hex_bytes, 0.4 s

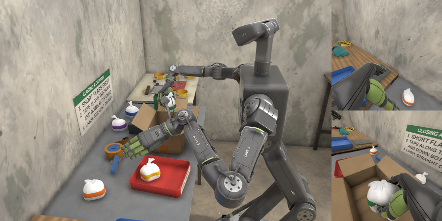R -24 743 1579, 24 87 -44, -91 4 -40, 54, tips 16 9 124, 21 78 125, 4 79 125, -13 76 122, -27 76 109. L -147 592 905, -61 67 43, 67 13 73, 96, tips 15 12 123, 21 -106 124, 4 -106 125, -13 -107 122, -28 -104 102. Base. Camera 959, -2 45 89, 100 5 0

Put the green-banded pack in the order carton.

8C488B9FEA2682354896E800800800800800800800800800800800800800800800800800800800800800000800800800800800800800800800800800800800800800800800800
